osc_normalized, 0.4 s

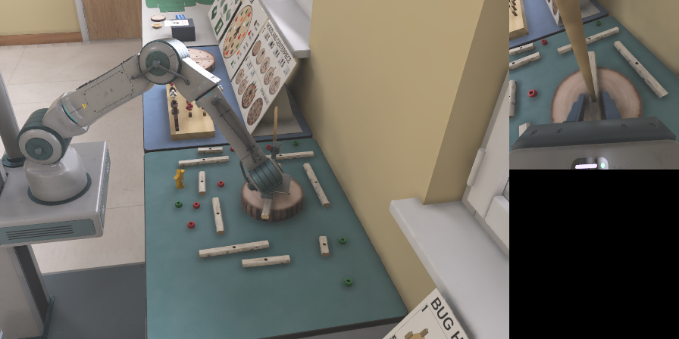R 640 -64 57, 25 66 -71, 94 -35 -1, 32. Camera 384 -1112 910, 15 79 -59, 98 -18 2

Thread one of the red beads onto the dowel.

[-0.063, -0.074, 0.074, 0.000, 0.000, 0.000, 0.24]
